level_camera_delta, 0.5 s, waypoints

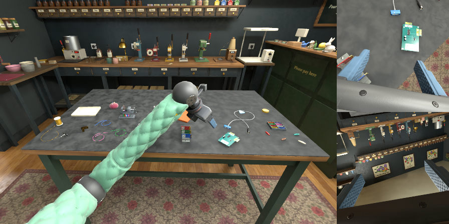R 651 249 426, -32 7 95, -95 4 -32, 110. L 163 376 571, 51 77 38, 59 1 -81, 82. Camera 512, 0 50 86, 100 0 0

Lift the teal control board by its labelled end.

R500500500500500500500 L591589484482488521500
